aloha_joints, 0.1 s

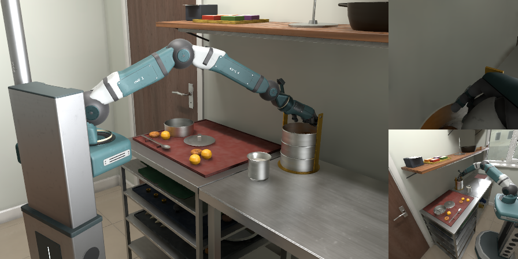R joints 39 56 65 8 63, 713 -479 182, 69 13 -71, 10 -99 -9, 39, tips 15 10 124, 15 84 126, 6 44 74. Torso joints 732. Base. Camera -692 -980 636, 76 57 -32, 59 -80 -2
[0.678, 0.969, 1.128, 0.145, 1.099, 0.41, 0.015, 0.010, 0.124, 0.015, 0.084, 0.126, 0.006, 0.044, 0.074, 0.732, 0.000, 0.000, 0.000]

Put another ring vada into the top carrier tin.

[0.673, 0.845, 1.322, 0.097, 1.013, 0.44, 0.015, 0.007, 0.124, 0.015, 0.086, 0.126, 0.006, 0.044, 0.074, 0.732, 0.000, 0.000, 0.000]
